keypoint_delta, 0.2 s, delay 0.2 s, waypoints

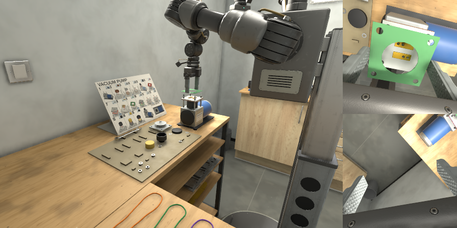R 378 -88 1180, -1 100 0, -91 -1 -41, 110. L 114 226 1040, -1 100 0, 59 1 81, 91. Base. Camera 444, 0 34 94, 100 0 0

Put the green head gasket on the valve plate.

R498500499500499501501500498 L506510502497498500502500507 B500500500
